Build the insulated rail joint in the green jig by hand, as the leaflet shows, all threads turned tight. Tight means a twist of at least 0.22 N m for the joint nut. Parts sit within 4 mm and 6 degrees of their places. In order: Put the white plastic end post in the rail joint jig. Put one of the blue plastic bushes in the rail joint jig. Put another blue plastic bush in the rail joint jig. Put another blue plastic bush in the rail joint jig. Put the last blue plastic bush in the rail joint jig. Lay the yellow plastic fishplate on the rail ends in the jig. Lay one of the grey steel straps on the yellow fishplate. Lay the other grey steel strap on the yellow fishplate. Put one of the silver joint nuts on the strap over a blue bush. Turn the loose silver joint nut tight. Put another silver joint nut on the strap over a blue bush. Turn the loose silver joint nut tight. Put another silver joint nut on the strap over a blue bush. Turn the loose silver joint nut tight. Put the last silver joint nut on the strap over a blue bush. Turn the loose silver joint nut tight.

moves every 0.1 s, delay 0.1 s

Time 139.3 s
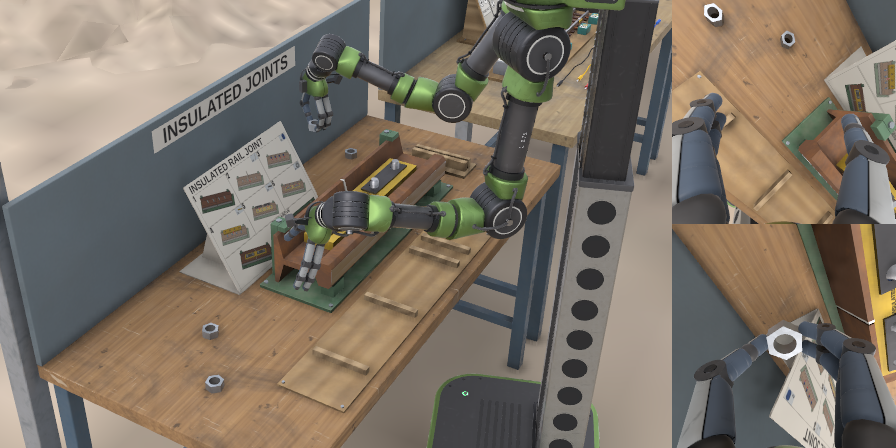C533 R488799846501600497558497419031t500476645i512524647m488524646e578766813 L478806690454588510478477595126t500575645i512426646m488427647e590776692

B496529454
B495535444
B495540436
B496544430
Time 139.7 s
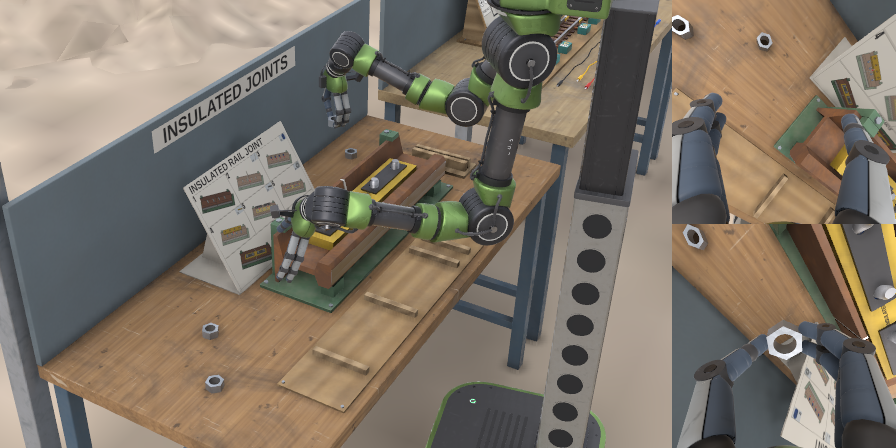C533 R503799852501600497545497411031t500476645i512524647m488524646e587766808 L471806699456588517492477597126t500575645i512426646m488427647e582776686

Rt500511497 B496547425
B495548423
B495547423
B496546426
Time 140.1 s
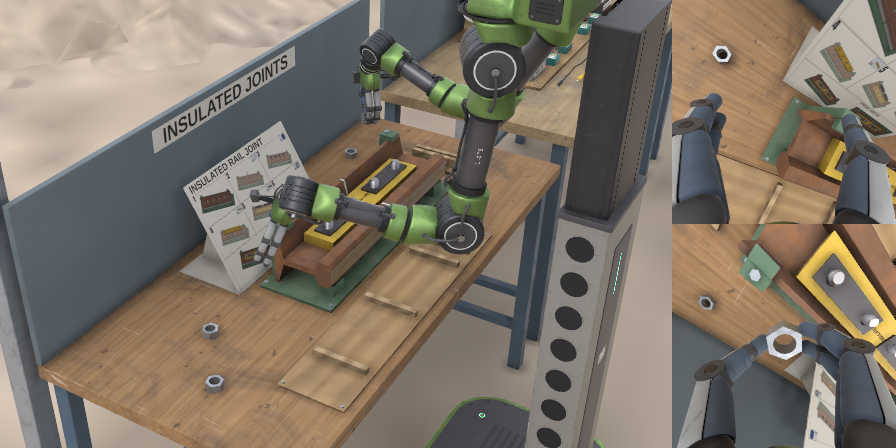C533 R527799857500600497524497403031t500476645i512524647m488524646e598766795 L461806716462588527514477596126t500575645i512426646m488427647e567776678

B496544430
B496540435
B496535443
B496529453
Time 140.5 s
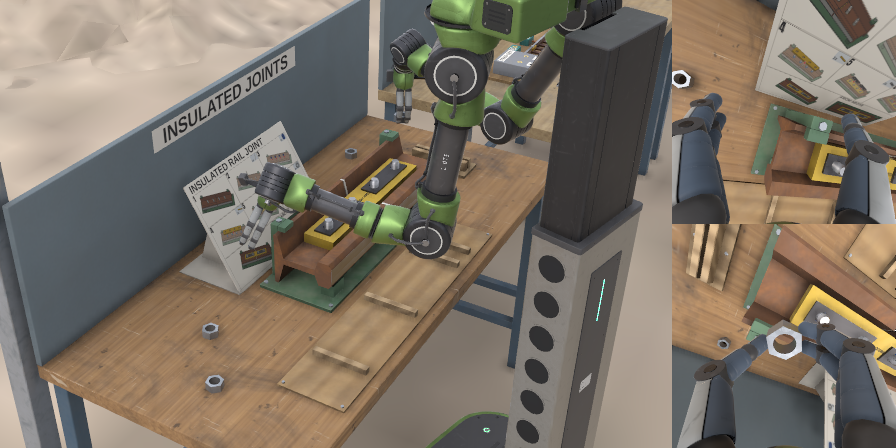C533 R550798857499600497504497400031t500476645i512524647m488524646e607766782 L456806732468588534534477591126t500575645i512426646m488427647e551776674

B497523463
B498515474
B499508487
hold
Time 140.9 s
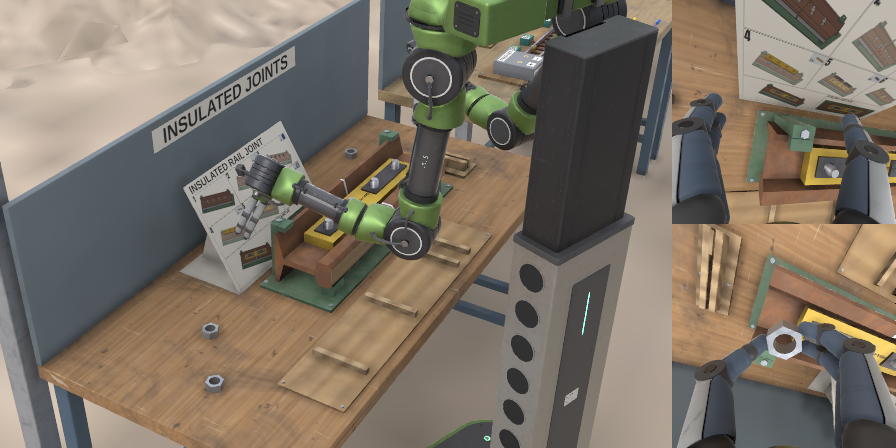C533 R561798855499600497494497400031t500476645i512524647m488524646e611766774 L454806741472588537543477587126t500575645i512426646m488427647e542776673

hold
hold
hold
hold
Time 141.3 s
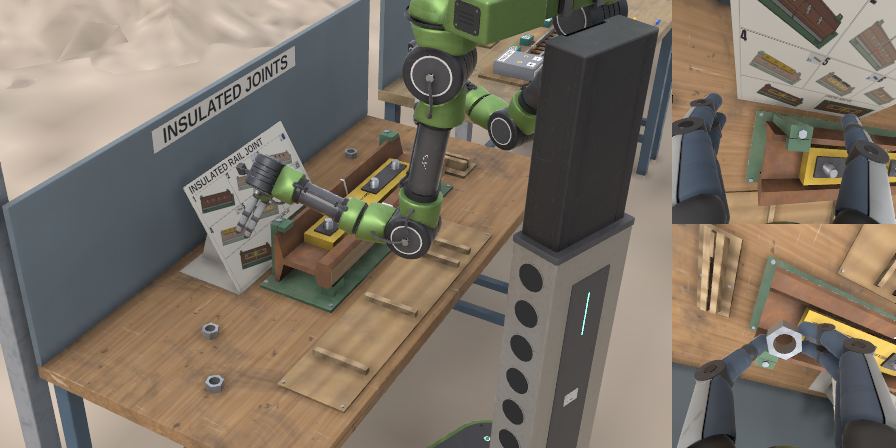C533 R561799856499600497494497400031t500476645i512524647m488524646e611766773 L455806741471588537543477587126t500575645i512426646m488427647e542776673

R499499497
R495501493500496500500
R489503488500492500500
R481506480500487500500
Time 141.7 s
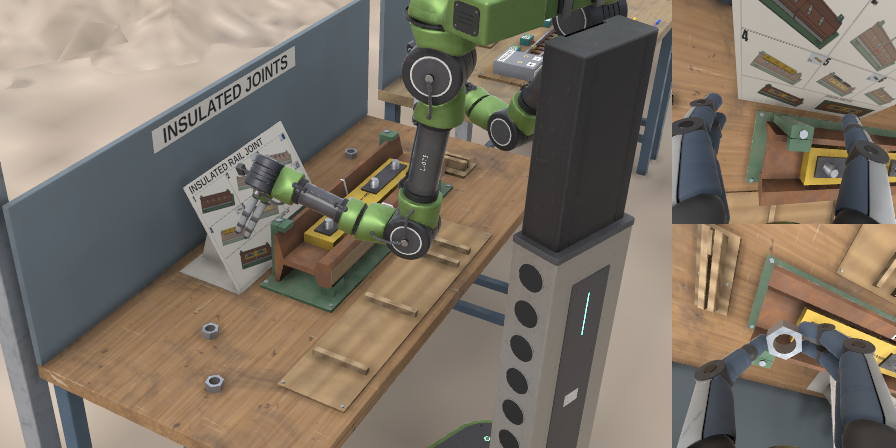C533 R560799854499600497496497400031t500476645i512524647m488524646e611766773 L455806741472588537543477587126t500575645i512426646m488427647e542776673

R475509474500484500500
R471513468501481500500
R470518466501480500500
R473524468501482500500
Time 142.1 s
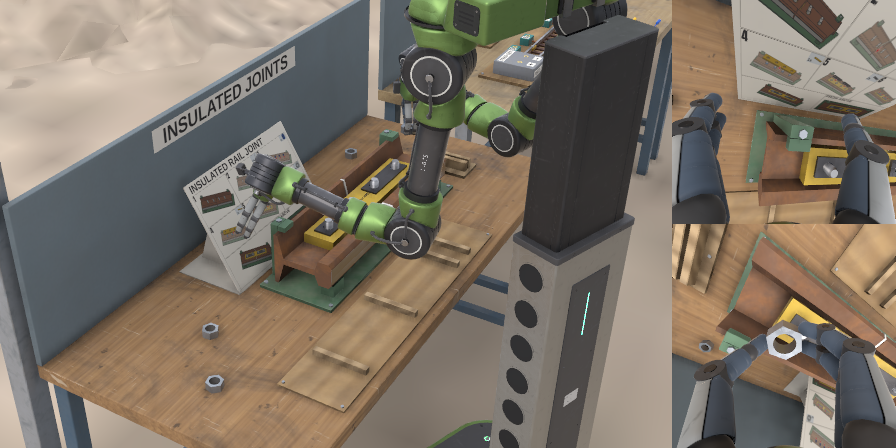C533 R551803845500600497516497401031t500476645i512524647m488524646e610767768 L455806741471588537543477587126t500575645i512426646m488427647e542776673

R478528473500485500500
R487528483500491500500
R495523492
R500514498
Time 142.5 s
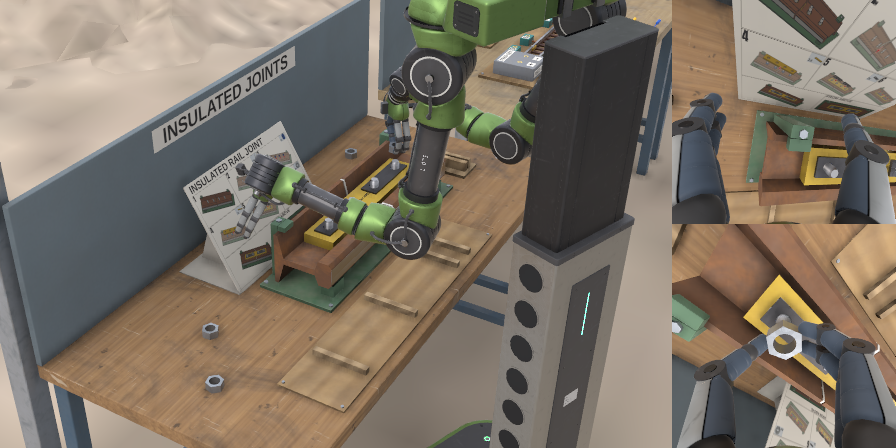C533 R543813837501600498533498406031t500476645i512524647m488524646e611769763 L454806741472588537543477587126t500575645i512426646m488427647e542776673

R501506499
hold
hold
hold
R502503500
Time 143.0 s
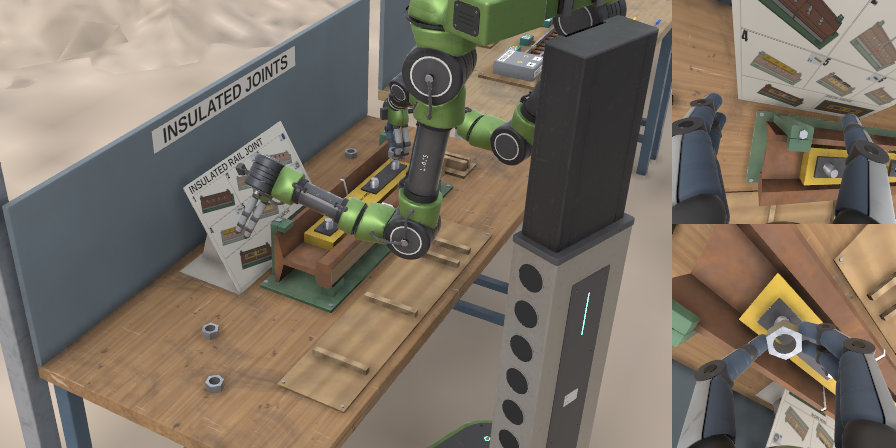C533 R543816836501600498533498406031t500476645i512524647m488524646e611770762 L455806741471588537543477587126t500575645i512426646m488427647e542776673

R502507501501499500500
R502510501
R501509501
R501508500
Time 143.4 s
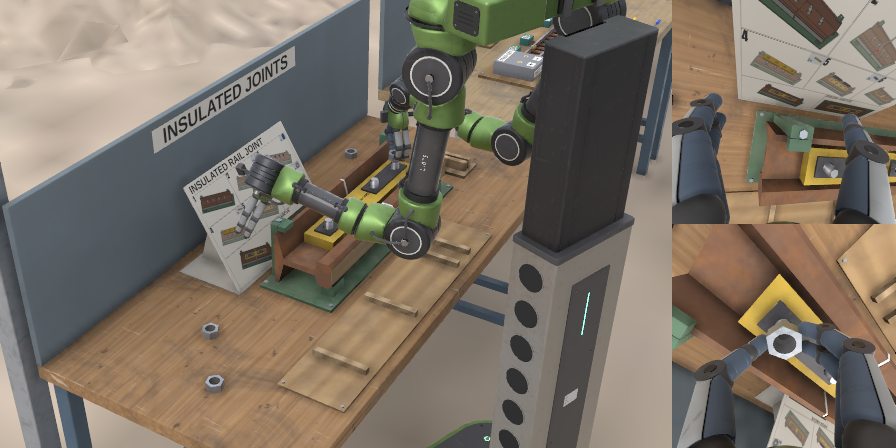C533 R543818837501600499534498406031t500476645i512524647m488524646e612770762 L455806741472588537543477587126t500575645i512426646m488427647e542776673

R501507500i500488496
R501506500
R501506500500502500500
R501504500500508500500
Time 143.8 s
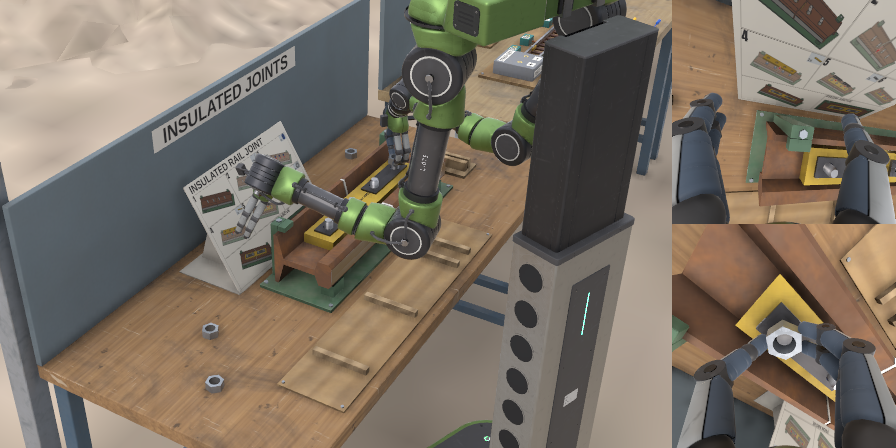C533 R543821837501600499534498406031t500476645i512524646m488524646e612770762 L455806741472588537543477587126t500575645i512426646m488427647e542776673

R501501499500515500500
R502500499500520500500
R502500500500521500500
R502500500500515500500
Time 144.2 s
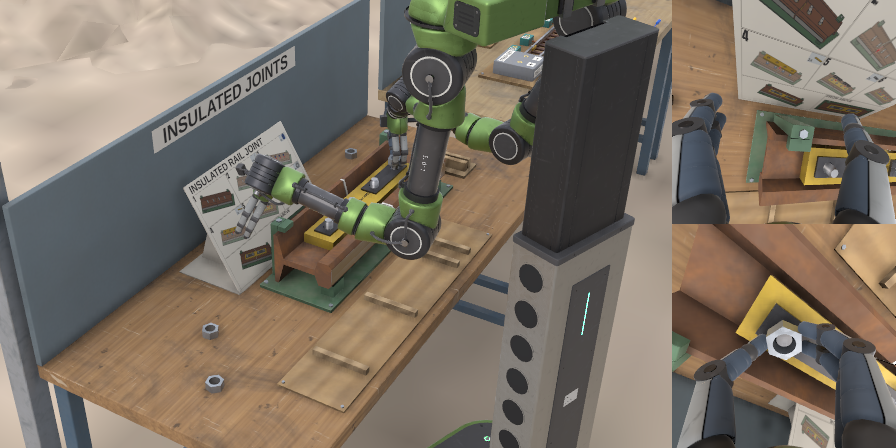C533 R543822837501600499516499401031t500476645i512524646m488524646e610769763 L455806741471588537543477587126t500575645i512426646m488427647e542776673

hold
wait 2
Rt500509498i500492498m500492499
Rt500503499i500497499m500497499
Rt500499500i500501500m500501500
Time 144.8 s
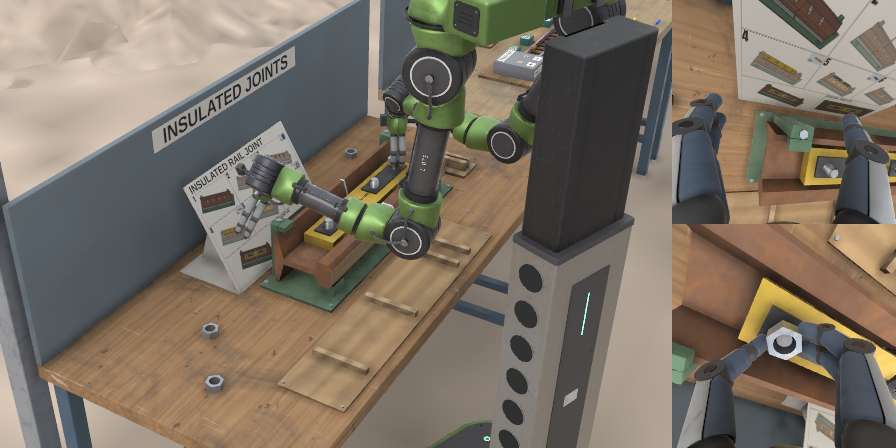C533 R543822837501600499506499400033t500475645i512525646m488525646e609769763 L454806741472588537543477587126t500575645i512426646m488427647e542776673

Rt500498500i500502500m500502500
Rt500497500i500503500m500503500
Rt500496500i500504500m500504500
Rt500492500i500507500m500508500
Rt500493500i500506500m500506500
Ri500505500
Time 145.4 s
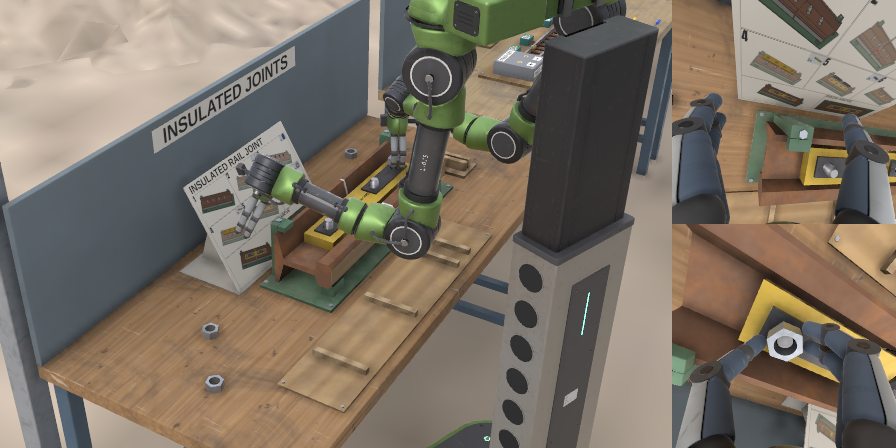C533 R543822837501600498506498400042t500470645i512529646m488530646e609769763 L455806741472588537543477587126t500575645i512426646m488427647e542776673

hold
R501499499t500496500i500504500m500504500
R501498498500499500500t500494500i500506500m500506500
R501496496500498500500t500496500i500504500m500504500
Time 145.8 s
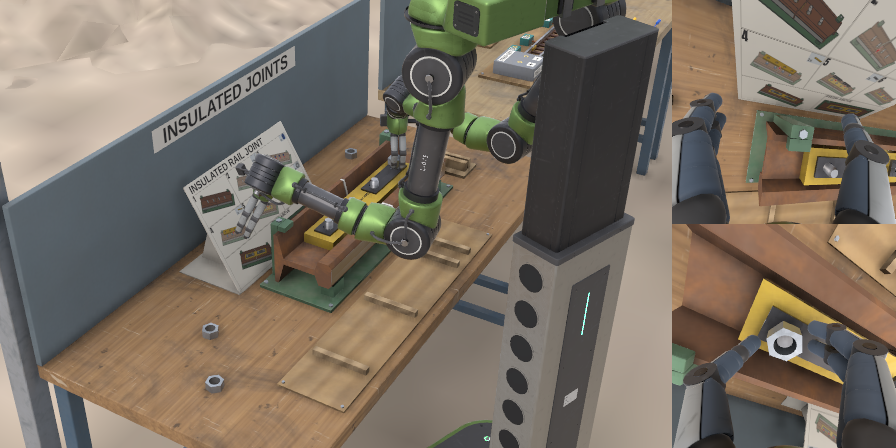C533 R543822837501600499506498400054t500464645i512535646m488535646e609769763 L455806741472588537543477587126t500575645i512426646m488427647e542776673

R500493493500495501500t500489500i500511500m500510500
R500492491500493501500t500496500i500504500m500504500
R500493489501491501500t500490500i500510500m500511500
R501495487501490500500t500497500i500503500m500504500
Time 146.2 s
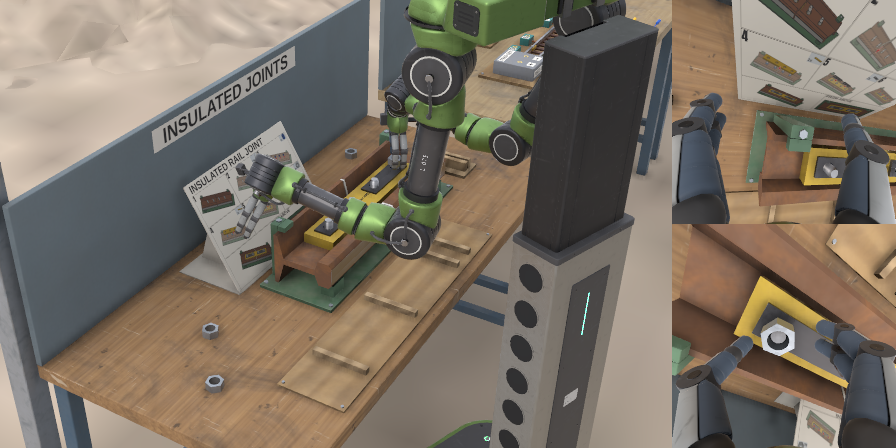C533 R543820835500600499513499401070t500456645i512543647m488542647e610769762 L455806741472588537543477587126t500575645i512426646m488427647e542776673

R500498486501489500500t500489500i500511500m500511500
R500501487501489500500t500483500i500517500m500516500
R500504488500490501500t500485500
R501505490500492501500
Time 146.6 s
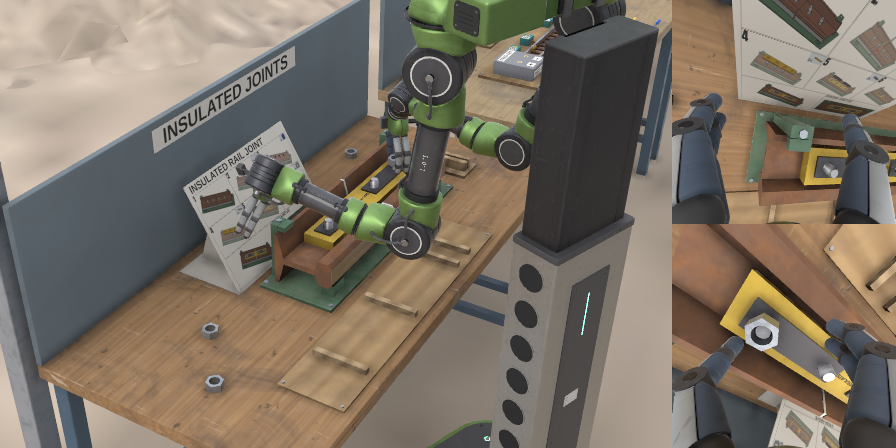C533 R543820830500600500526500403099t500441646i512557647m488557647e613771758 L455806741472588537543477587126t500575645i512426646m488427647e542776673

R501506492500494501500
R504505494500496500500
R520503496m500501500
R537501494
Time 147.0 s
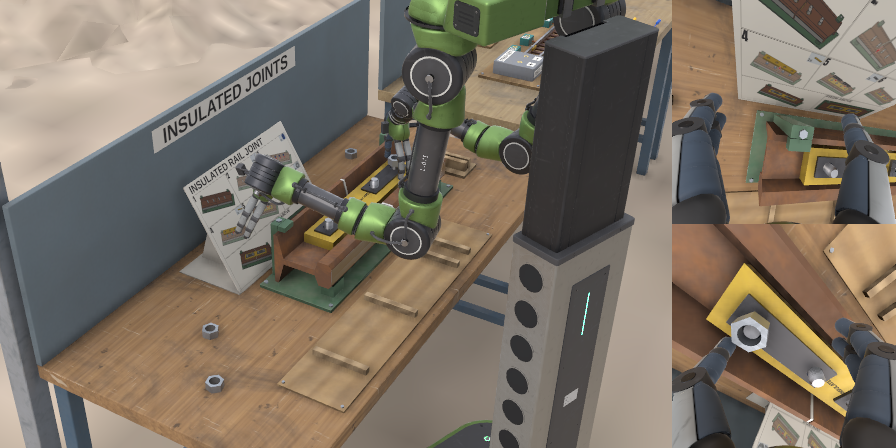C533 R543822827500600500533500405109t500436645i512563647m488562647e616772756 L454806741472588537543477587126t500575645i512426646m488427647e542776673

R538501485
R526501473500500500500
R506501468t500506502
R488500469t500507502
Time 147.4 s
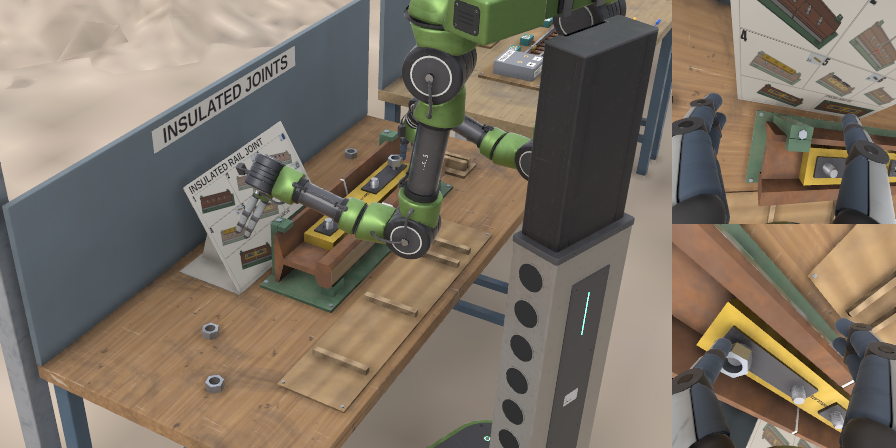C533 R554822822500600500533500405114t500432644i512563647m488563647e624775750 L455806741471588537543477587126t500575645i512426646m488427647e542776673

R473500481t500506502
R465500495
R469500514t500499500
R480499526t500496499
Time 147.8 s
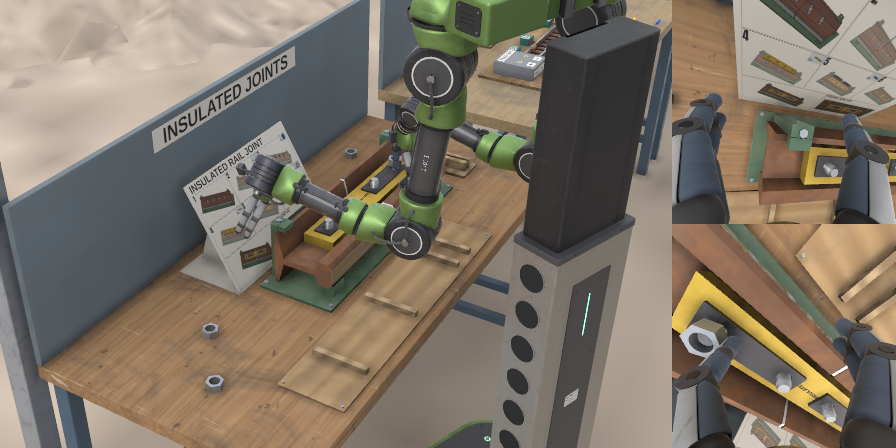C533 R546823816500600500533500405103t500443647i512563647m488563647e623775749 L455806741471588537543477587126t500575645i512426646m488427647e542776673

R499499532t500492498
R516499529t500491498
R531500518t500492498
R537499504t500497499
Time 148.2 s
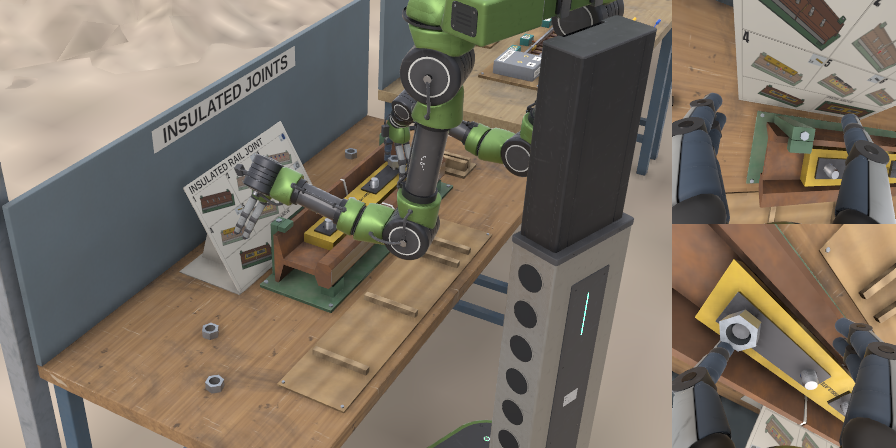C533 R544823826500600500534500406112t500434645i512563647m488563647e617773754 L454806741472588537543477587126t500575645i512426646m488427647e542776673

R532500486
R520500474t500503501
R502501468t500505502
R486501471t500506502
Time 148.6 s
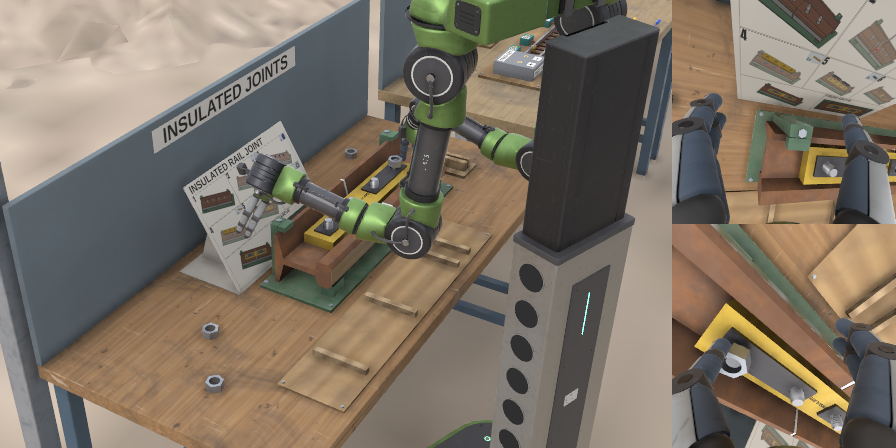C533 R555823822500600500533500406116t500430644i512563647m488563647e625775749 L455806741471588537543477587126t500575645i512426646m488427647e542776673

R473501482t500506502
R464500495t500503500
R469499513t500499499
R480499526t500496499
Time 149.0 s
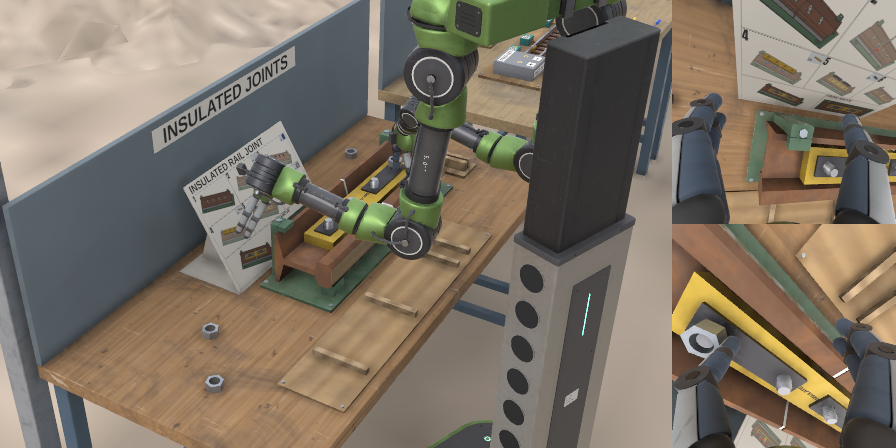C533 R546823816500600500532500405103t500443647i512563647m488563647e623775749 L455806741471588537543477587126t500575645i512426646m488427647e542776673

R499499532t500492498
R516499529t500491498
R530499518t500492498
R536499504
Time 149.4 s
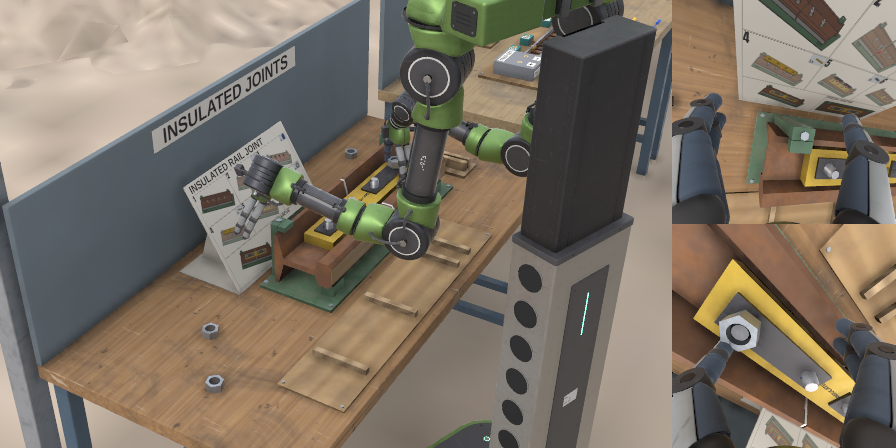C533 R544823826500600500534500406112t500434645i512563647m488563647e617773754 L454806741472588537543477587126t500575645i512426646m488427647e542776673

R532500486
R521500473t500503501
R503501468t500505502
R486501471t500506502
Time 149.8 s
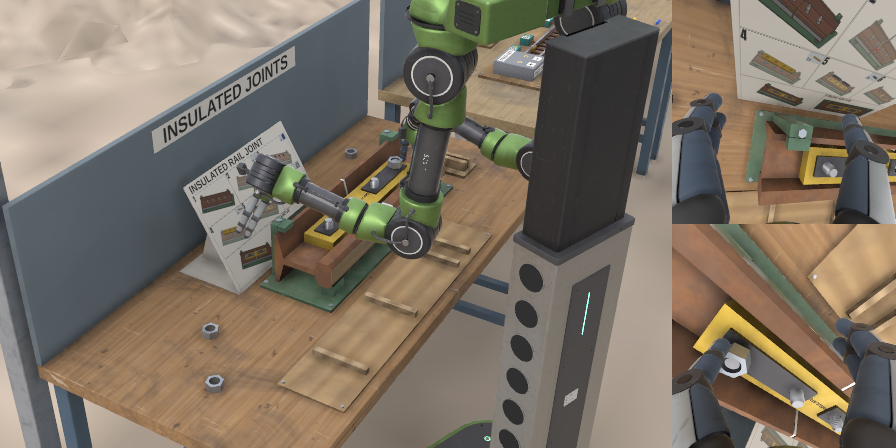C533 R555823822500600500533500406116t500430644i512563647m488563647e625775749 L455806741471588537543477587126t500575645i512426646m488427647e542776673

R472501482t500506502
R464500496t500503501
R469500513t500499500
R479499524t500496499
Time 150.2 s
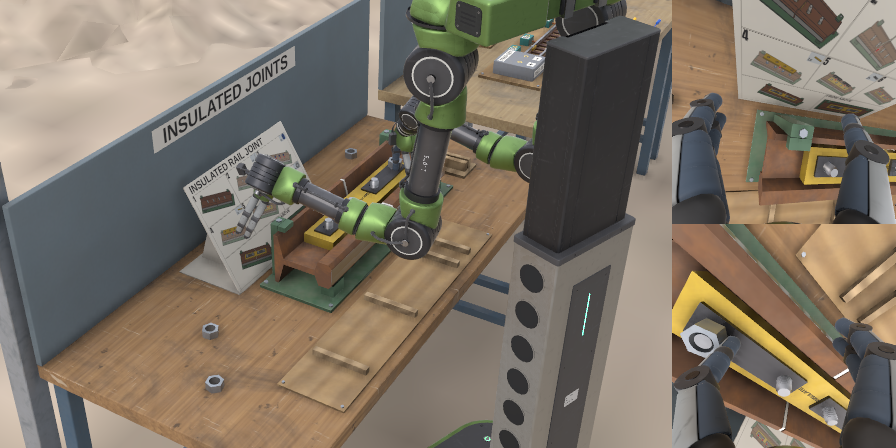C533 R546824816500600500532500405104t500443647i512563647m488563647e623775749 L455806741471588537543477587126t500575645i512426646m488427647e542776673

R490499522t500492498
Rt500492498
R503499505t500493498
Rt500495499
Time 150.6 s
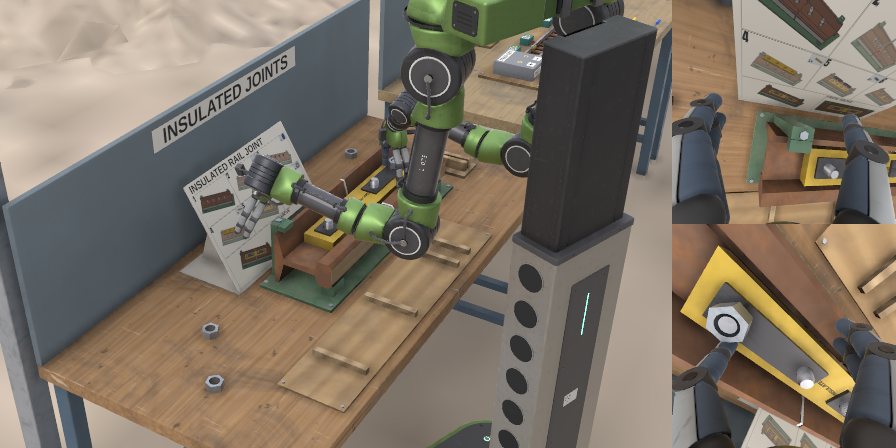C533 R541824822500600500533500406109t500437646i512563647m488563647e617773754 L454806741472588537543477587126t500575645i512426646m488427647e542776673

Rt500496499
hold
R502499502t500499500
R509499509
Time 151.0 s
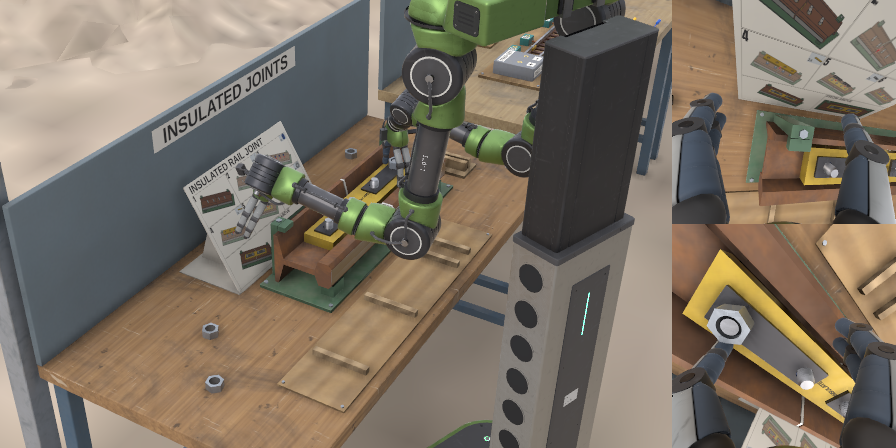C533 R542824823500600500534500406113t500433645i512563647m488563647e617773754 L454806741472588537543477587126t500575645i512426646m488427647e542776673

R518500516t500501500
R529500513t500502500
R534500503t500503501
R531500487t500505501
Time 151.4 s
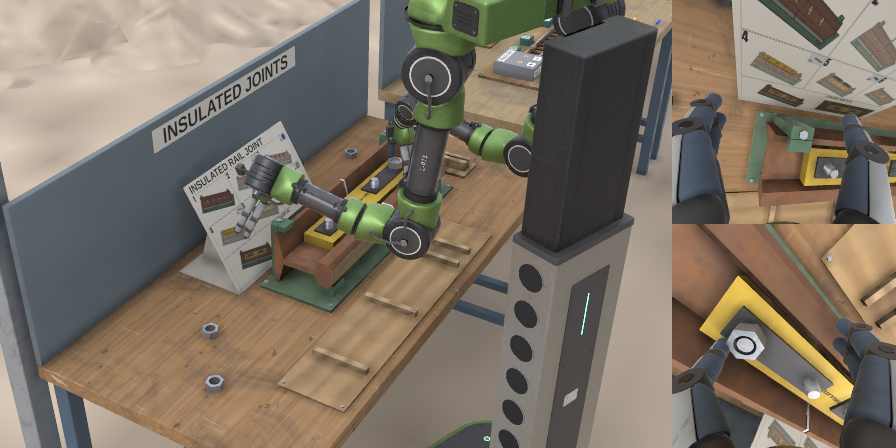C533 R548824827500600500534500406115t500431644i512563647m488563647e618773754 L454806741472588537543477587126t500575645i512426646m488427647e542776673

R521500474t500506501
R504501468t500507502
R487501470t500507502
R473501480
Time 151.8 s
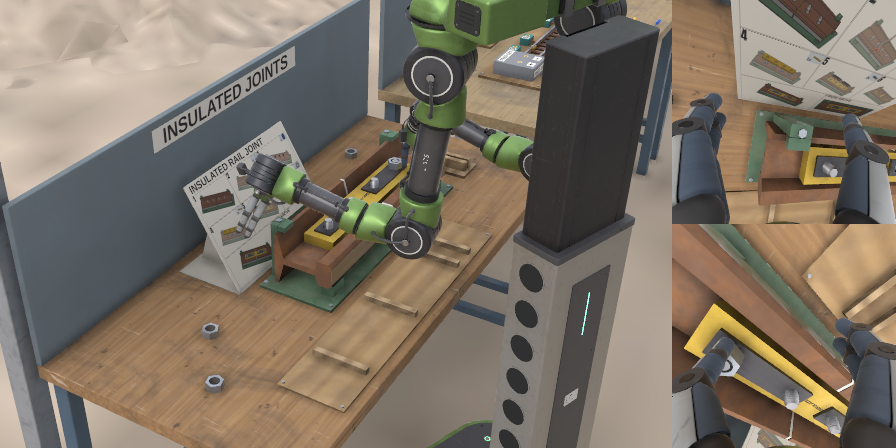C533 R554824819500600500532500405110t500436645i512563647m488563647e626775748 L455806741471588537543477587126t500575645i512426646m488427647e542776673

R466500494
R470500511t500498499
R480500524t500496499
R497499530t500492498
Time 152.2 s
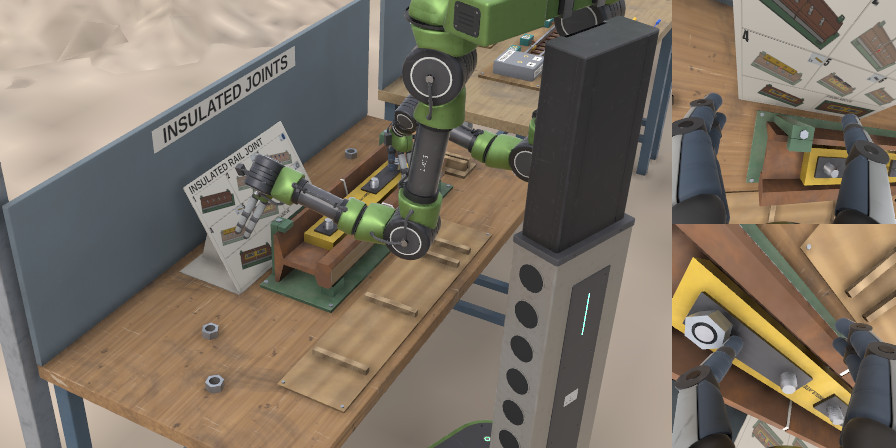C533 R543825818500600500533500406102t500444647i512563647m488563647e621774750 L454806741472588537543477587126t500575645i512426646m488427647e542776673

R511499530t500491498
R516499521t500491498
hold
hold
